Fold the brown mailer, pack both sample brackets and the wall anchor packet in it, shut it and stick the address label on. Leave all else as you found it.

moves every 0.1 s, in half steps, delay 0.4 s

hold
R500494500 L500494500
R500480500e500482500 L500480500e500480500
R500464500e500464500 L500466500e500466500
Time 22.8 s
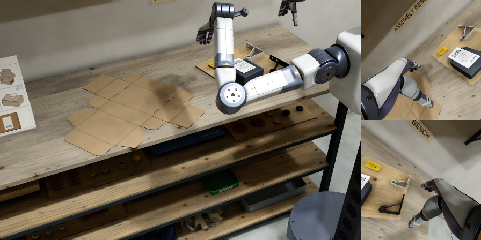C537 R616717707500600500463500593096t515488623i521606624m504606625r487607622l472604602e706676707 L530718649500600500536500407096t515512623i521394624m504394625r487393622l472396602e539721562

R500458500e500456500 L500458500e500460500
R502466499e500462500 L502466499e500466500
R500480500e500478500 L500478500e500478500
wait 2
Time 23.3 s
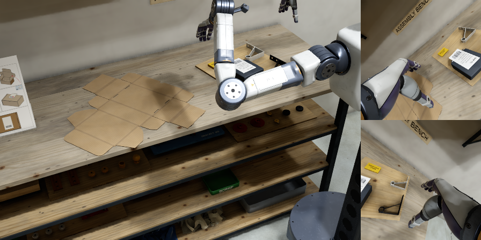C537 R616711707500600500463500593096t515488623i521606624m504606625r487607622l472604602e706673707 L530713649500600500536500407096t515512623i521394624m504394625r487393622l472396602e539717562

hold
hold
hold
B500500502
B500502508
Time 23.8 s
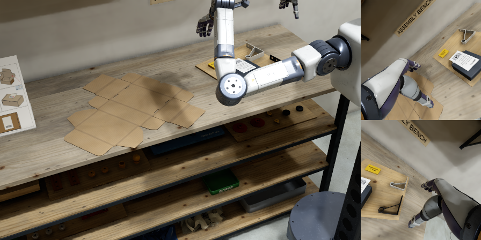C537 R616708707500600500463500593096t515488623i521606624m504606625r487607622l472604602e706668707 L530710649500600500536500407096t515512623i521394624m504394625r487393622l472396602e539712562

B500504516
B500506524
B500507532
B500509540
B501512547
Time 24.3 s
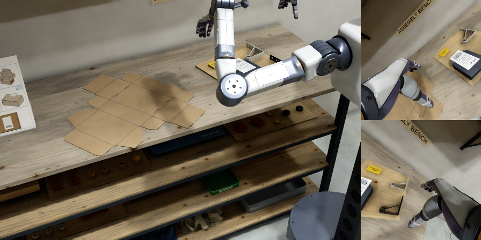C537 R615708706500600500462500592096t515488623i521606624m504606625r487607622l472604602e705668707 L529709647500600500538500407096t515512623i521394624m504394625r487393622l472396602e539712561

B501514553
B501515559
B503516565
B504518571
B505520574
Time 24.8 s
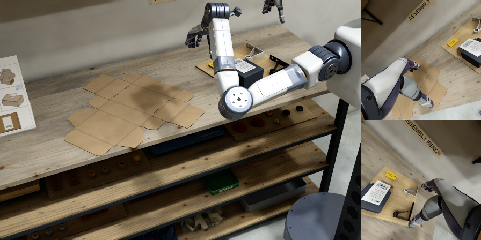C537 R595708694500600500449500586096t515488623i521606624m504606625r487607622l472604602e686668708 L519709624500600500550500414096t515512623i521394624m504394625r487393622l472396602e541712542

B507521578
B508521581
B509522584
L502500499 B511522585
B513521585
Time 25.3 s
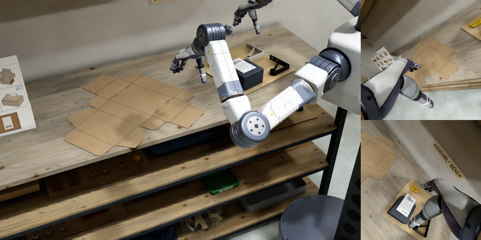C537 R562708667500600500429500571096t515488623i521606624m504606625r487607622l472604602e649668704 L506709580500600501570501429096t515512623i521394624m504394625r487393622l472396602e548712507

B514519584
R501500502 B515518584
B515517582
B516516580
B516514576
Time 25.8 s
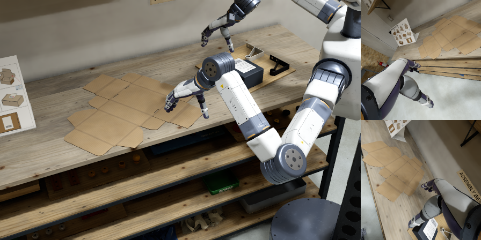C537 R530708627500600500411500545096t515488623i521606624m504606625r487607622l472604602e602668688 L504710526500600501589501454096t515512623i521394624m504394625r487393622l472396602e566713470

B515512573
B514510567
B514508563
B513507557
B511506550
